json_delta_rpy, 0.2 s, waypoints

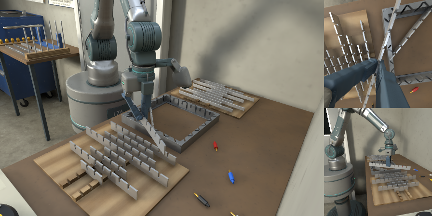R 514 -170 916, 0 0 -100, 37 93 0, 3. Base. Camera 954 -575 1273, -59 66 -47, 72 69 6

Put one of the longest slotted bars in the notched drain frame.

{"arm": {"position": {"x": -9.4, "y": 56.1, "z": -2.3}, "rotation": {"roll": 0.6, "pitch": 0.3, "yaw": -5.9}, "grip": 0.00}, "base": {"forward": 0.1, "left": -0.1, "turn_left": 0.0}}
